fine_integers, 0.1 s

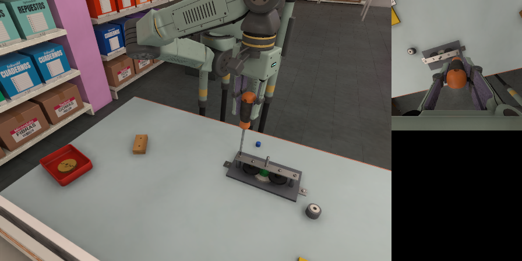R 554 277 217, 1 0 -100, -15 -99 0, 30. Base. Camera 1002 440 520, -64 -45 -63, -57 82 0
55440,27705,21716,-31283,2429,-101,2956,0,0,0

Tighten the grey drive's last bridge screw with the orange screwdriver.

55319,27802,21723,-30783,-6037,-48,0,-5,3,0
